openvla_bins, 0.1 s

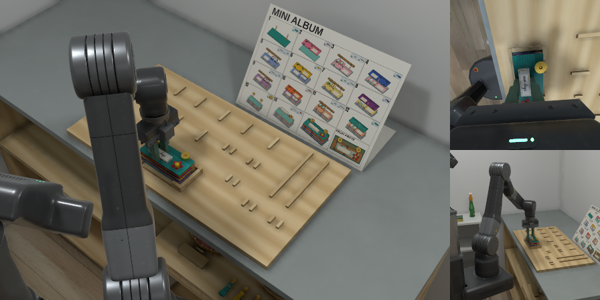R -164 5 1447, 1 67 74, 63 -58 52, 21. Camera 1145, 0 -68 -74

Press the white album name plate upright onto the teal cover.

128 127 127 128 128 128 26
